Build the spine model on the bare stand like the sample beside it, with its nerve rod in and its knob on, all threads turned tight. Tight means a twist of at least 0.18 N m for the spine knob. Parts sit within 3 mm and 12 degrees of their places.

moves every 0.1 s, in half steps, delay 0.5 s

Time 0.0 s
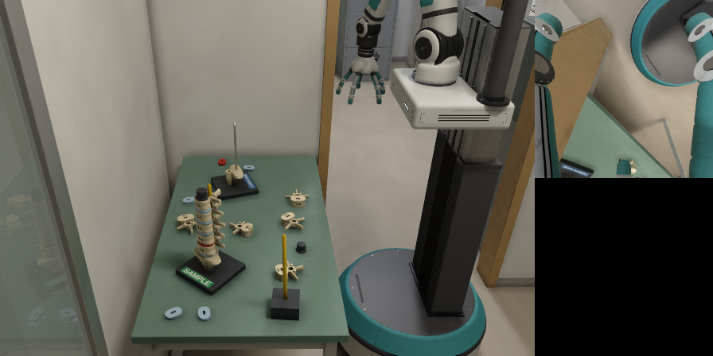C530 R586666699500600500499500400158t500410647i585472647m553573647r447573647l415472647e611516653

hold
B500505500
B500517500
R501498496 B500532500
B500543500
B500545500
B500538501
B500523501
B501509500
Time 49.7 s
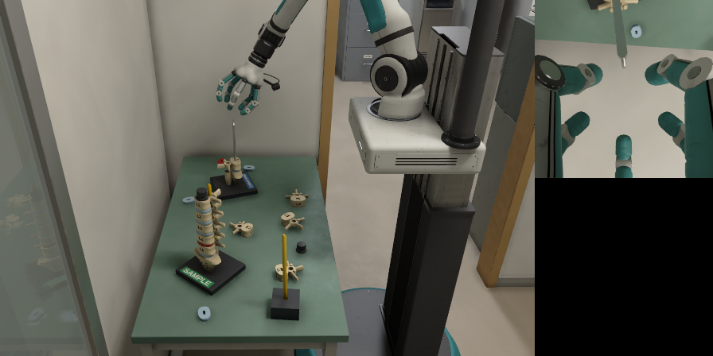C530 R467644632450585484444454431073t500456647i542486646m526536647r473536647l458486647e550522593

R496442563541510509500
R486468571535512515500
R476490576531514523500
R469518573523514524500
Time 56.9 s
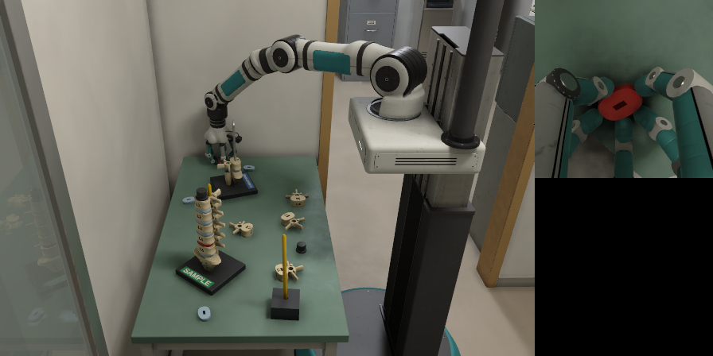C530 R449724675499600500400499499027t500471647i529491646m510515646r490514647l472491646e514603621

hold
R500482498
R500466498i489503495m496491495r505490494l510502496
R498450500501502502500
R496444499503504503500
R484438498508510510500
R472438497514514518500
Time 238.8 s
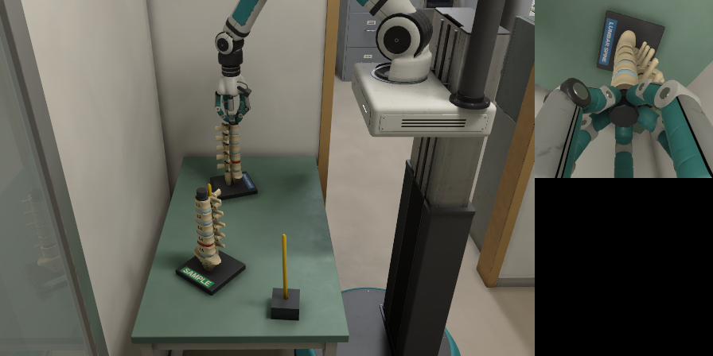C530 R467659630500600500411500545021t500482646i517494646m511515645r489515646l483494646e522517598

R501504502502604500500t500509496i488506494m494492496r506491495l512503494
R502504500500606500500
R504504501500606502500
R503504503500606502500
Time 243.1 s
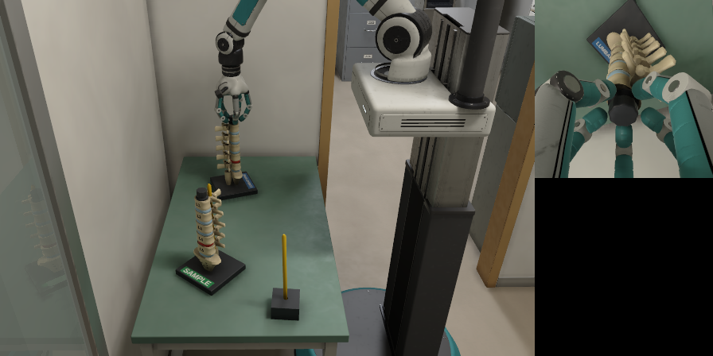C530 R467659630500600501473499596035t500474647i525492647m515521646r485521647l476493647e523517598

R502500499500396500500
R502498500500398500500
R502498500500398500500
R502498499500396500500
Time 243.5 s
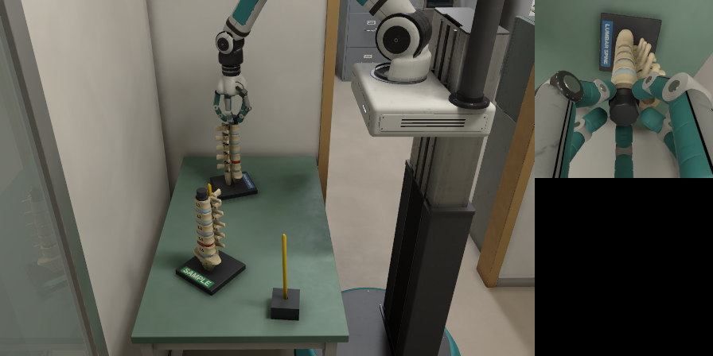C530 R467659630500600500409500540035t500474647i525492647m515521646r485521647l476493647e523517598

R502498499500396500500
R502498499500396500500
R502498500500396500500
R502498500500396500500
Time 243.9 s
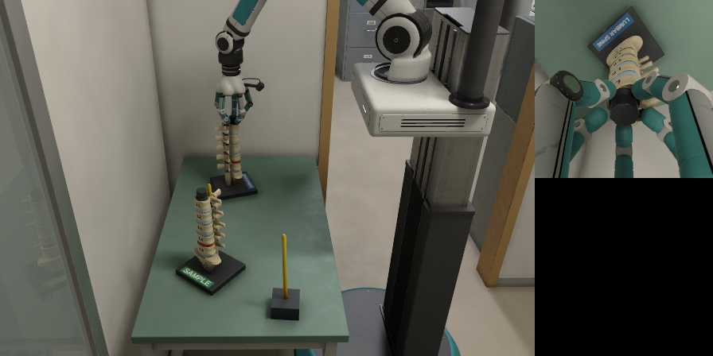C530 R467659630500600500407500464035t500474647i525492647m515521646r485521647l476493647e523517598

R502498500500396500500
R502498499500396500500
R502498499500406500500
R502498499500428500500
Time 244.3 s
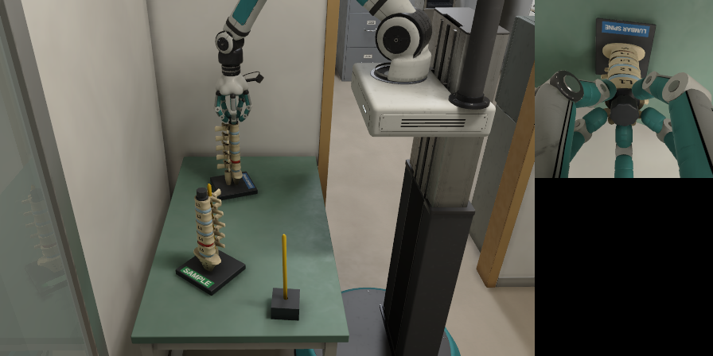C530 R467659630500600500459500409035t500474647i525492647m515521646r485521647l476493647e523517598

R502498500500452500500
R502498500500478500500
hold
hold
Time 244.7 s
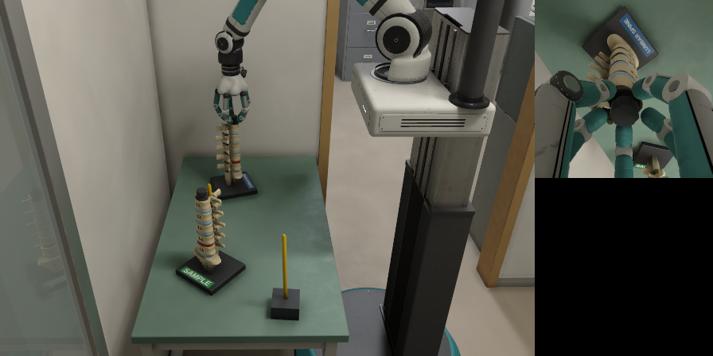C530 R467659630501600500536500407035t500474647i525492647m515521646r485521647l476493647e523517598

R502500499t500503500i497501500m498498500r502497500l503501500
Rt500505500i495501500m497496500r503495500l505501500
R502500499500500502500t500505500r503495500
Rt500505500i495502500m497496500r504495499l505501500
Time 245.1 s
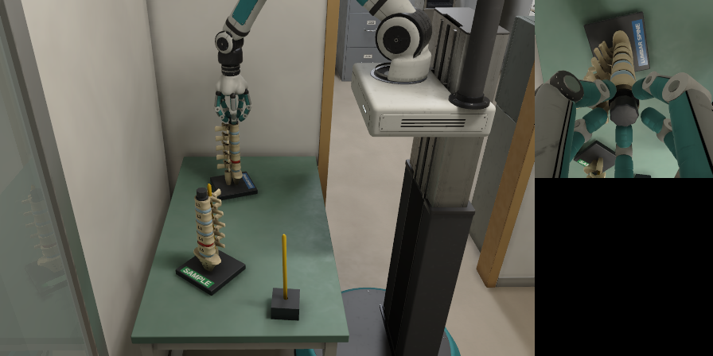C530 R467659630501600500568500427035t500474647i525492647m515521646r485521647l476493647e523517598

Rt500505500i495502500m497496500r504495499l505502500
Rt500505500i495502500m497496500r501499499l505502500
Rt500501499i498500499m499499499r501498499l501501499
Rt500504498i494502497m497495497r504494497l506502497
Rt500507496i490503494m494491494r508490494l510503494
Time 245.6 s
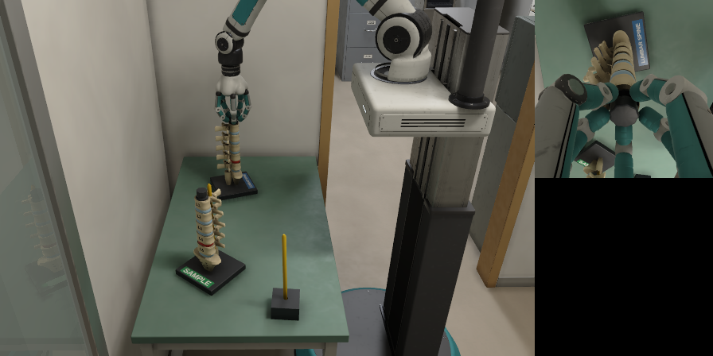C530 R467659630500600500568500427028t500478647i521493647m513518646r487517647l479493647e523517598

Rt500510495i487504493m492489493r509488492l513504493
Ri488504493
Rr508489493
R502498500
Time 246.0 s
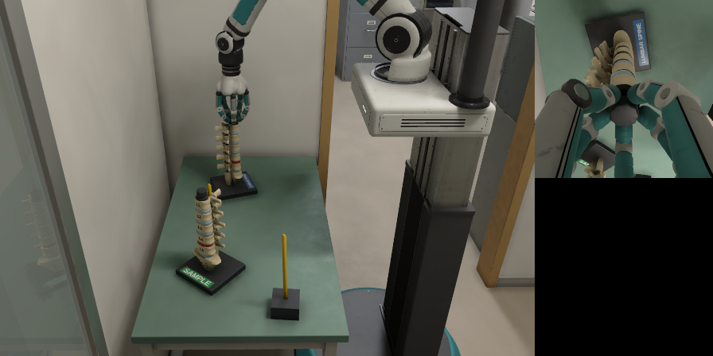C530 R467659630500600500568500427024t500481647i519494647m512517647r488516647l481494647e523517598

R502500500
R502500499
R502502499
R502504499500510500500t500506497i492502496m495493496r505492496l508503496
R502502499500530500500r506492495
R502502499500556500500t500507496i490503495m494492495r506490494l509504495
R502504499500582502500t500508496i489504494m493491494r507489494l511504494
R502504499500598502500t500509496i488504494m492490494
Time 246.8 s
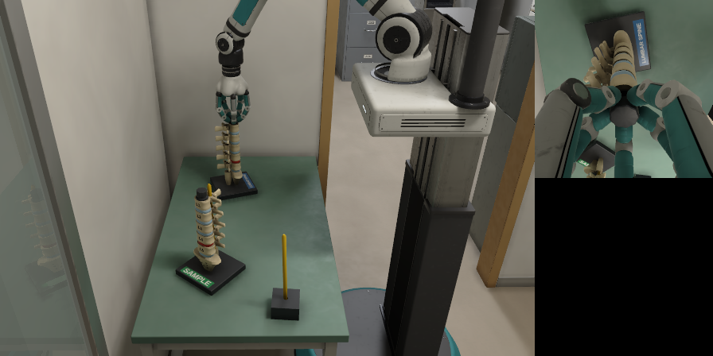C530 R467659630500600500568500427021t500482646i517495646m511516646r489515647l483494646e522517598

R502502499498604500500
R502502499498606500500m492491494
R502504499500606500500
R502504499500604500500
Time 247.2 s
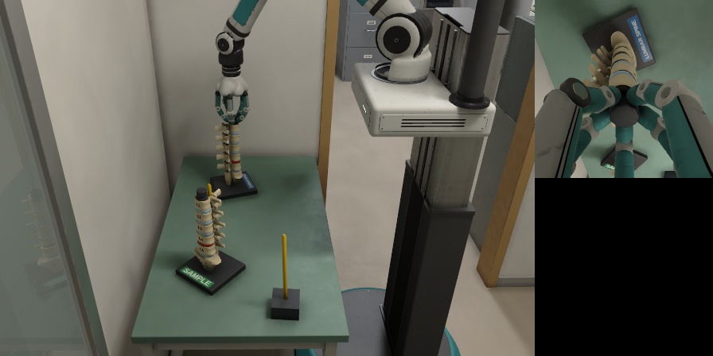C530 R467660630500600500543500410021t500481646i518494646m512515646r490515646l483495646e522517598

R502504499498604500500
R502504499498606500500
R502504499500606500500
R502504499500606500500
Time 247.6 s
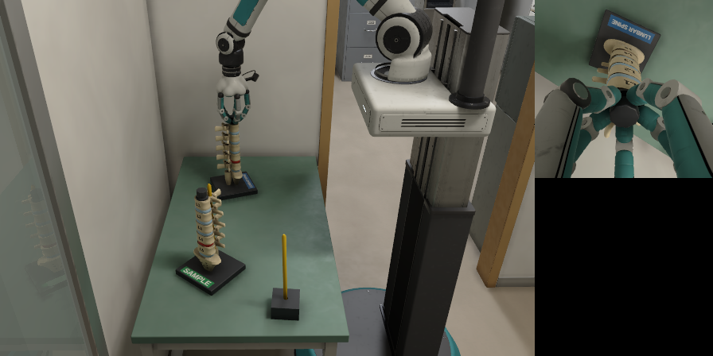C530 R467660630499600500468500405021t500482647i518494646m512515646r490515647l483494646e523517598

R502504499500606502500
R502504499500604502500
R502504499498604500500
R502504499498606500500
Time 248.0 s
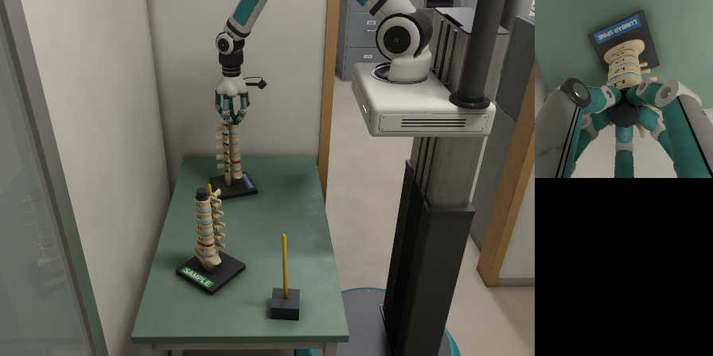C530 R467660630500600500411500455021t500482647i518494646m511515646r490515647l483494646e522517598

R502504499500606500500
R502504499500606502500t500509495i489504494r506488493
R502504499500606502500
R502504500500604500500
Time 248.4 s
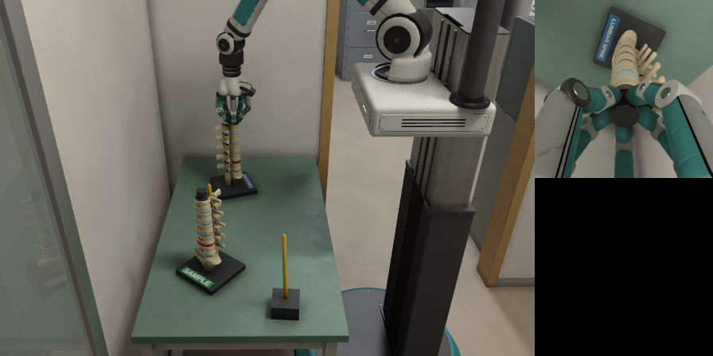C530 R467660630499600500405499531021t500482647i517494646m511515646r490515647l483494646e522517598

R500504500498604500500
R502504499500606502500
R502504499500606500500
R502504499500604500500
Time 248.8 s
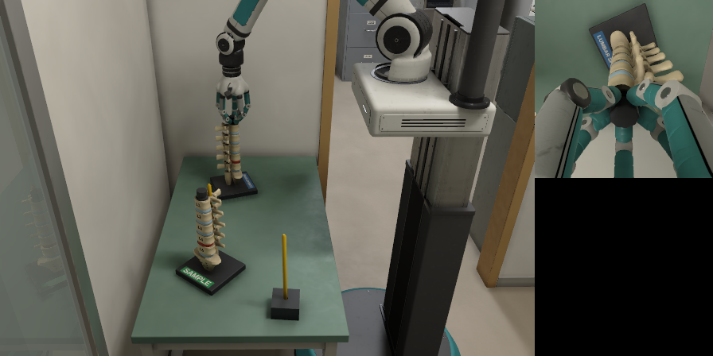C530 R467660630499600500455499589021t500482646i517495646m511516646r489515647l483494646e522517598

R502504500500604500500
R502504500500606502500
R502504499500606502500
R502504499500606500500
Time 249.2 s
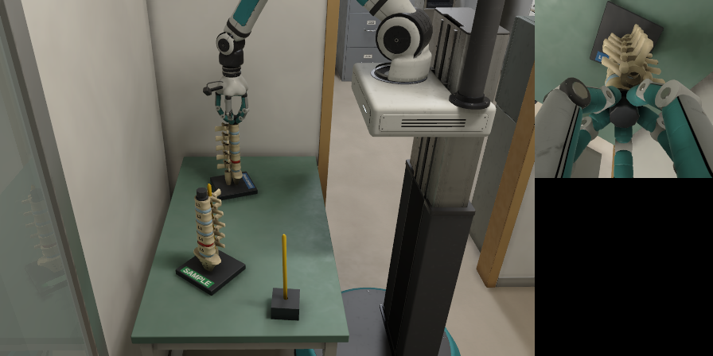C530 R467660630499600500531500595021t500482646i517495646m511516646r489514647l483494646e522517598

R502504500498596500500
R502504499500576500500m494490495r507489493
R502504499500552500500
R502504499500526500500
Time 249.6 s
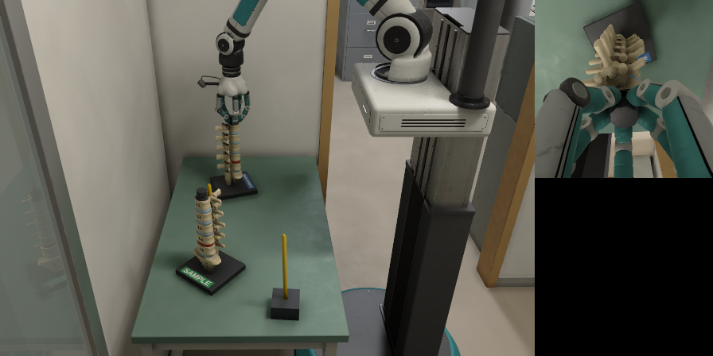C530 R467660630499600500589500545021t500482646i517495646m511516646r489514647l483494646e522517598

hold
hold
Rt500507496i490503495m494492495r505490494l509504495
Rt500503499i496501498m497497498r502496498l504502498
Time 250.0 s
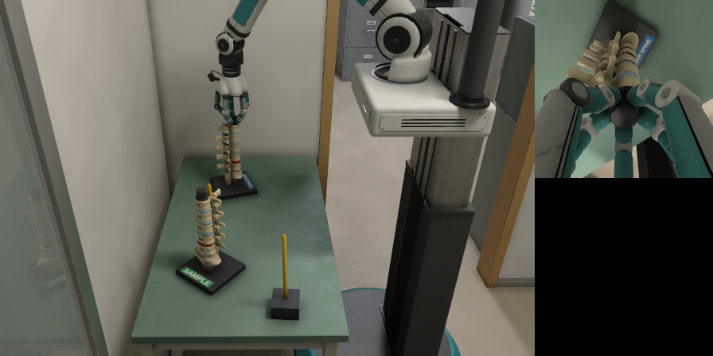C530 R467660630500600500599500484021t500482646i517495646m511516646r489515646l483494646e522517598

Rt500499500i501500500m500500501r500500501l500499500
Rm501500500r500501500l499500500
Rt500499500m501501500l499500500
Rt500499500i501500500r499500499l499500500
Rt500498500i502499500m501502500r498502500l498499500
Rt500494500i506498500m503504500r496505500l494498500
Rt500495500i505498500l495498500
R502498500m501502500r497503500
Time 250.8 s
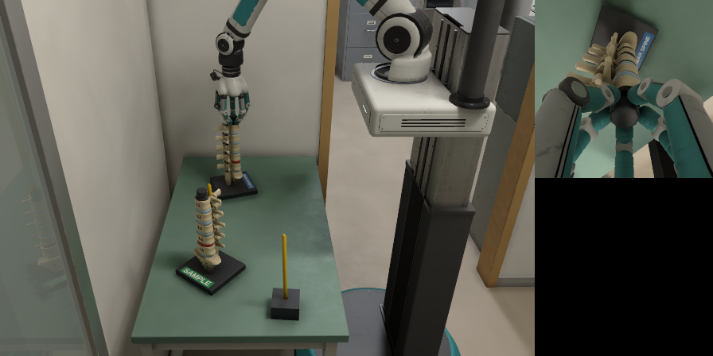C530 R467660630500600500597500477024t500480646i519494647m512517647r489516647l482494646e522518598

Rr499501500
R502498500500484500500
R502498499500460500500
R502496499500432500500
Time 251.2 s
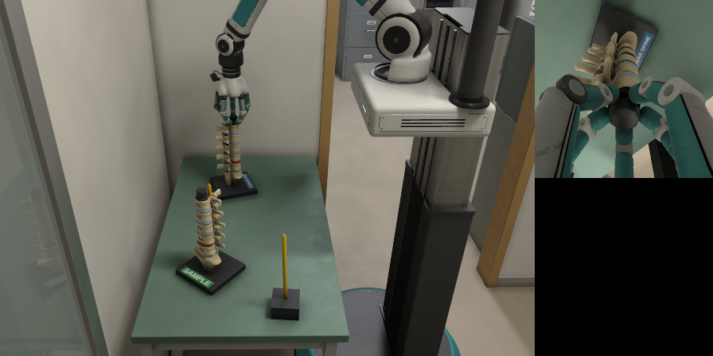C530 R467660630500600500597500477027t500479646i520494647m513518646r488517647l481494646e522518598

R502496500500410500500
R502498500500400500500
R502498500500398500500
R502496499500396502500
